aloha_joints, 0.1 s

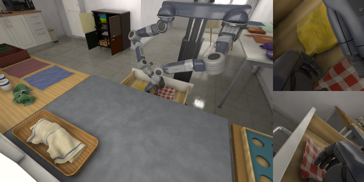R joints 95 62 -140 106 109 -40 -95, 236 -137 719, 0 28 -96, 7 96 28, 30, tips 15 24 125, 21 69 126, 4 69 125, -13 70 121, -27 72 109. L joints -13 71 -106 65 77 -55 -3, 374 -138 720, -1 40 -91, -8 91 40, 30, tips 15 -24 125, 21 -70 126, 4 -69 126, -13 -70 122, -27 -72 109. Torso joints 537. Base. Camera 1081 73 1364, -69 -35 -64, -46 89 1
[-0.227, 1.237, -1.844, 1.128, 1.352, -0.957, -0.053, 0.31, 0.015, -0.024, 0.125, 0.021, -0.070, 0.126, 0.004, -0.069, 0.126, -0.013, -0.070, 0.122, -0.027, -0.072, 0.109, 1.665, 1.075, -2.439, 1.854, 1.904, -0.706, -1.653, 0.31, 0.015, 0.024, 0.125, 0.021, 0.069, 0.126, 0.004, 0.069, 0.125, -0.013, 0.070, 0.121, -0.027, 0.072, 0.109, 0.537, 0.000, 0.000, 0.000]

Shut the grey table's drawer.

[-0.192, 1.314, -1.832, 1.224, 1.379, -0.993, 0.002, 0.31, 0.015, -0.025, 0.125, 0.021, -0.069, 0.126, 0.004, -0.069, 0.126, -0.013, -0.070, 0.122, -0.027, -0.071, 0.109, 1.674, 1.176, -2.394, 1.974, 1.903, -0.703, -1.556, 0.32, 0.015, 0.024, 0.125, 0.021, 0.069, 0.126, 0.004, 0.069, 0.125, -0.013, 0.070, 0.121, -0.027, 0.072, 0.109, 0.536, 0.000, 0.000, 0.000]
